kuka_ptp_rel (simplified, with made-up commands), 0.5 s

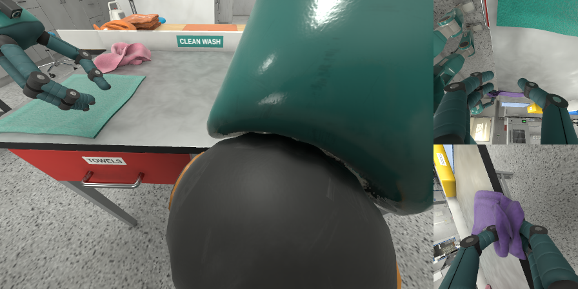R joints 99 15 -123 123 56 -100 0, 339 -150 820, 59 -49 -64, -49 41 -77, 0, tips 0 -9 147, 12 5 148, -12 5 148. L joints 78 65 -80 89 125 -60 -165, 469 162 902, -12 -57 -82, 98 -21 0, 41, tips 0 29 146, 12 -28 147, -12 -28 147. Torso joints 483. Base. Head -10 48. Camera 186 -14 1036, 66 -12 -74, -17 -98 0

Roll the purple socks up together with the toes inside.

R: PTP_REL {A1 6.36, A2 18.66, A3 4.49, A4 7.10, A5 2.55, A6 19.03, A7 -14.10}
L: PTP_REL {A1 -0.07, A2 -0.06, A3 -0.02, A4 -0.08, A5 0.01, A6 -0.01, A7 -0.05}
L: GRIP(40.8)
